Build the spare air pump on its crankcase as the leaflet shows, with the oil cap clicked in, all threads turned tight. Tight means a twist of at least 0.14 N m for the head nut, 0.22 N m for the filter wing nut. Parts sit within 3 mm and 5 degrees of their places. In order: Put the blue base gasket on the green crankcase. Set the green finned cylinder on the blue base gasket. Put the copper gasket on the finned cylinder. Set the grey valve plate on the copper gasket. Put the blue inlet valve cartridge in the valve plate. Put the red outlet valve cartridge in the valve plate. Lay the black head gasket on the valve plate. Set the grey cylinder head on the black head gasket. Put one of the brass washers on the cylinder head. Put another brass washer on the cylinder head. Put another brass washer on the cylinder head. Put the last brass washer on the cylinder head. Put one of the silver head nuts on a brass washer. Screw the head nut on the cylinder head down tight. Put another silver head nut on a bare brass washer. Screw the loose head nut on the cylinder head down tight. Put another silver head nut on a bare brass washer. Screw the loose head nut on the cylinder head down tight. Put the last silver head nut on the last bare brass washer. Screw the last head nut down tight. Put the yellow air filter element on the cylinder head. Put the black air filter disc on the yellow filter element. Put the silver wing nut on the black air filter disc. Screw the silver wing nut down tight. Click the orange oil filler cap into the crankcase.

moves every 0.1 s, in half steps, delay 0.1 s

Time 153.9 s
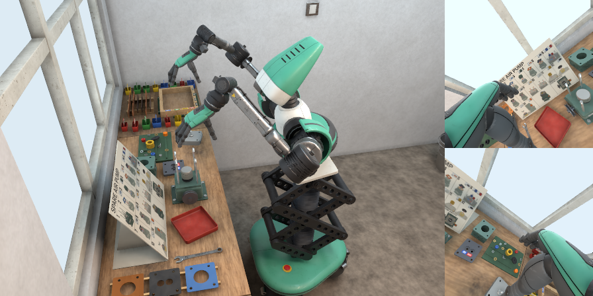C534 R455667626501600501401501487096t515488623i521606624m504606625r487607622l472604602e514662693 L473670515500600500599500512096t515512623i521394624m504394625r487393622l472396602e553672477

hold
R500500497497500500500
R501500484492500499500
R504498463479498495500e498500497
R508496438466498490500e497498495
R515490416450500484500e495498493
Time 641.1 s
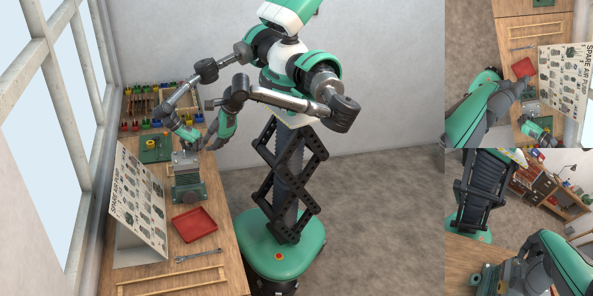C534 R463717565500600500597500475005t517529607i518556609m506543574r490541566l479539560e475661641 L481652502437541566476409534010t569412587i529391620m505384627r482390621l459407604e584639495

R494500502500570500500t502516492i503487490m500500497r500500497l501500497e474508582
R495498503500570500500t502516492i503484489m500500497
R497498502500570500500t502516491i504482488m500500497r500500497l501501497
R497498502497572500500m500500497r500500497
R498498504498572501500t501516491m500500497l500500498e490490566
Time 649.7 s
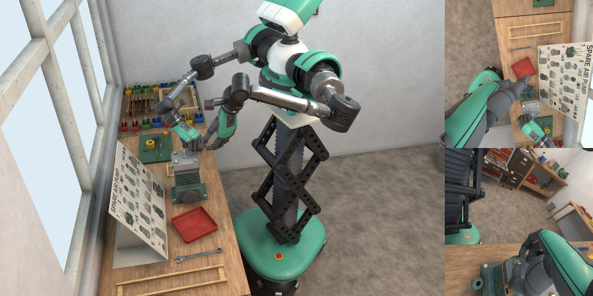C534 R462717565500600500589500454011t518529607i518565608m506544574r490540566l478539560e472660648 L481652503437541565476409535010t569412587i529391620m505384627r482390621l459407604e584639495

hold
R500500500500506500500i501495500
R500498503500520500500t500498500i501495500
R500498503501538502500t500497499i500495500
R498500501501546502500i500495499
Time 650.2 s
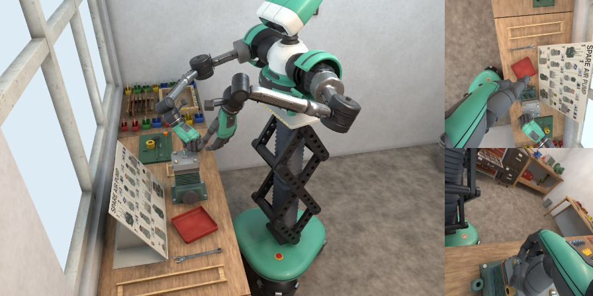C534 R462717565500600500582500443004t517532607i519559608m506544574r490540566l478539560e471660653 L481652502437541566476409534010t569412587i529391620m505384627r482390621l459407604e584639495

R498500501498546501500t501504498i501496497e490496548
R497500502498546501500t502514494i503489492m500500497r500501498l501501498
R497498502500548500500t502521489i504482487r500500497l501501497
R497500502499548498500t503521487i503481486m500500497
R494502502499544498500t503523485i501481486m500500497r500500497l500500497
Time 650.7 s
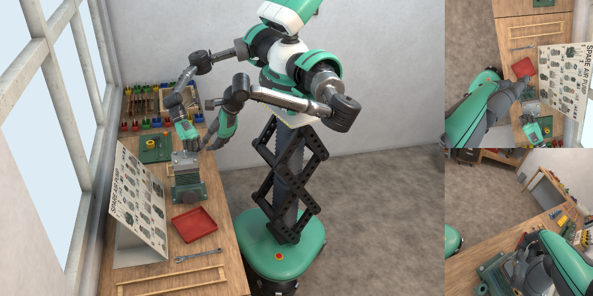C534 R463717565499600500551500414002t517533607i521556607m506544571r490540564l479540558e469659665 L482652502437541566476409534010t569412587i529391620m505384627r482390621l459407604e584639495

R493502500502528499500i503480486m500500497r500500497e496488515
R493504500502512499500i504479485m500500497l500500498
Rm500500497r500500497l500501498
hold
R494504502500502500500m500500497r500501497l500501498
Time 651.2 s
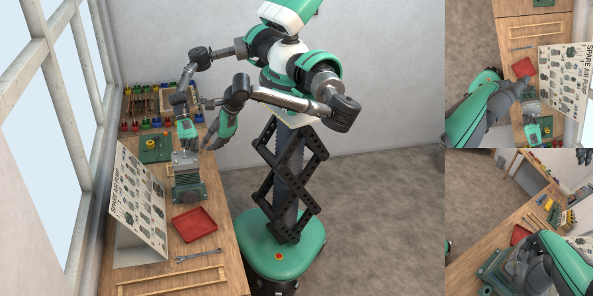C534 R463717565500600500535500406002t517534607i519557608m506544568r490540560l479540555e468657667 L482652502437541565476409534010t569412587i529391620m505384627r482390621l459407604e584639495

R494504502500516500500
R494504502501532502500m500500497l500501498
R494504502501540502500t504522484m500501498r499501498l500501498
R494504502500540500500
R494504502500540500500e497478509
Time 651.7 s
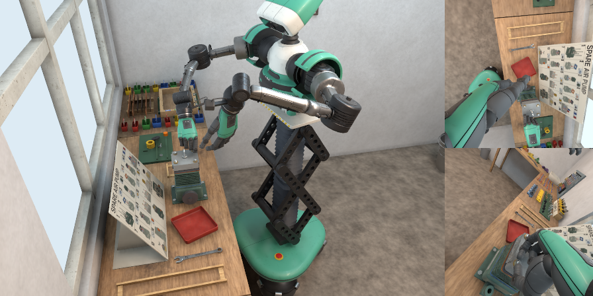C534 R463717565500600500513500401002t517534607i519557608m506544563r490541557l478542551e468655671 L482652502437541566476409534010t569412587i529391620m505384627r482390621l459407604e584639495

R494504502500538500500r500502499
R494504502500526500500
hold
hold
hold
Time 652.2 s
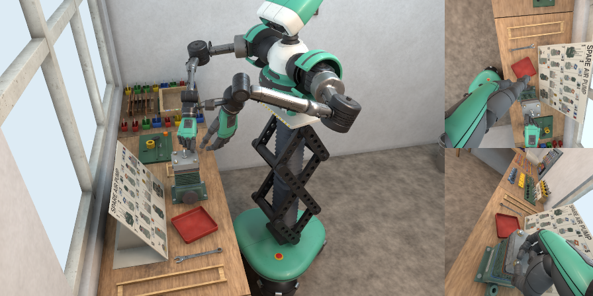C534 R463717565500600499491499400002t516534607i519557608m506545563r490543555l478542551e468652672 L482652502437541566476409534010t569412587i529391620m505384627r482390621l459407604e584639495

R494504502501518502500
R494504502501536502500
R494504502501542502500
R494504502502542499500
R493504505502544499500
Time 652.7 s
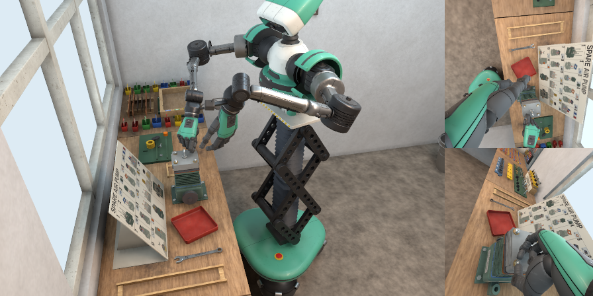C534 R462717565499600499472499404002t516534607i519557608m506545563r490543555l478542551e468652672 L482652502437541566476409534010t569412587i529391620m505384627r482390621l459407604e584639495

R493504505501542502500
R493504505501528502500
Rt507522483i504479485
hold
hold
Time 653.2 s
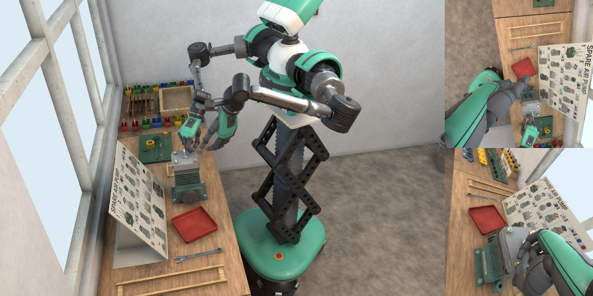C534 R463717565500600499447499415002t515534607i519557609m506545563r490543555l478542551e468653670 L482652502437541566476409534010t569412587i529391620m505384627r482390621l459407604e584639495

R493504505503498500500t504513493i502488494e499492498
R493504505503490500500t499500500i500499500
R497504502502462499500t499499500i499501500
R498506501502436499500t498498500i496503500e499480508
R498504501501424502500t499497500i498503500
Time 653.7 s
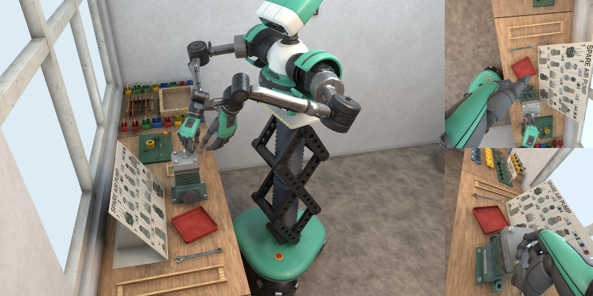C534 R462717566500600500464500407002t515534607i520557609m506545563r490543555l478542551e467650671 L481652502437541566476409534010t569412587i529391620m505384627r482390621l459407604e584639495

R497500500498424501500t499496500i499503500
R499500498500424500500t501495500i499507499m500499504r500498504l500499503
R499500498500420500500t502497500i498507499m500498507
R502500499499414498500t502499499i498504499m500498508r500498507l501498506
R502500499497432500500i499500500m500500506r500500504l500499503
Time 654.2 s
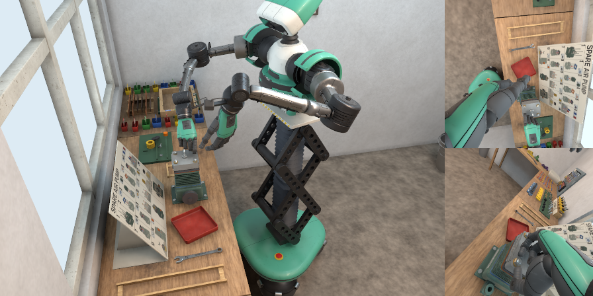C534 R462717565499600500534501406011t516528607i518566608m506543568r490541559l478541554e468656666 L481652502437541565476409534010t569412587i529391620m505384627r482390621l459407604e584639495

R502498499497468500500t501501500m500501504r500500503l500500503
R504498499500492500500t501501500m500501503r500500502l500500502
Rr500500502l501500503
R502502499r500499503l501499504
R499502498501494502500t500504500i500495500
